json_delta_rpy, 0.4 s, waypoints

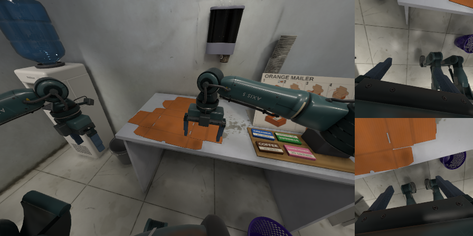R 459 17 128, 0 0 -100, 0 -100 0, 110. L 321 412 112, -2 -10 -99, -12 -99 11, 110. Base. Head 15 35. Camera 114 22 443, 79 21 -58, 26 -97 0

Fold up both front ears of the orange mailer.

{"right": {"position": {"x": 0.0, "y": 0.4, "z": 0.0}}, "left": {"position": {"x": 0.1, "y": 0.2, "z": -0.3}}, "base": {"forward": 104.7, "left": 50.7, "turn_left": 2.0}}
